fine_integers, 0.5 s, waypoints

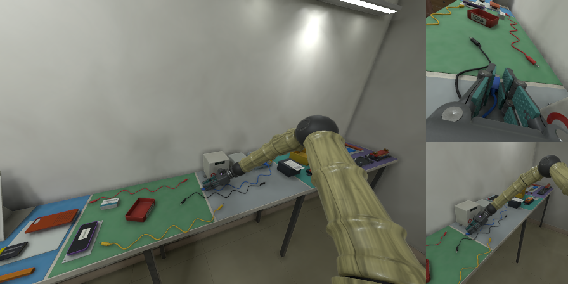R 838 -121 30, 4 89 -45, 100 -5 0, 16. Camera 141 -19 638, 90 -18 -40, -20 -98 0
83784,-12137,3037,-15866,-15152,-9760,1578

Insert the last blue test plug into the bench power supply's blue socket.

83790,-12955,5743,-16708,-14837,-9918,0
